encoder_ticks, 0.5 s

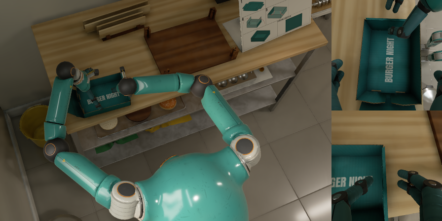R joints 105 23 -63 82 -128 100 -13, 592 44 59, 47 -13 -87, -7 -99 11, 47, tips 0 -35 145, 12 29 147, -12 29 147. L joints 89 54 -38 73 -87 95 -147, 609 178 91, 1 -41 -91, -100 6 -4, 126, tips 0 95 132, 12 -87 138, -12 -88 137. Torso joints 408. Base. Camera -224 311 1642, 37 -22 -90, -39 -92 7
3244,2305,1326,2975,588,3184,1898,47,0,-35,145,12,29,147,-12,29,147,3061,2662,1617,2881,1057,3132,373,126,0,95,132,12,-87,138,-12,-88,137,408,0,0,2048

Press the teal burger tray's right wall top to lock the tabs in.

3247,2305,1328,2976,591,3188,1898,50,0,-34,145,12,32,147,-12,33,147,3063,2663,1617,2877,1058,3135,370,126,0,92,135,12,-89,136,-12,-90,136,408,0,0,2048
